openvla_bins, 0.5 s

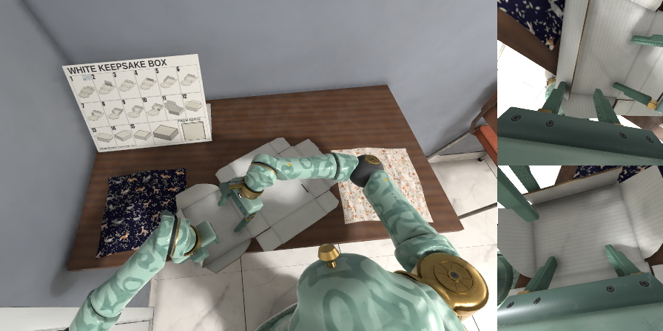R -58 155 773, -47 68 56, -54 -72 43, 89. L -117 224 690, 18 39 90, 83 -55 7, 51. Base. Camera 764, -2 -50 -87

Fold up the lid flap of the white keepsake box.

128 128 128 128 128 128 207 134 126 134 128 128 128 117 128 128 128
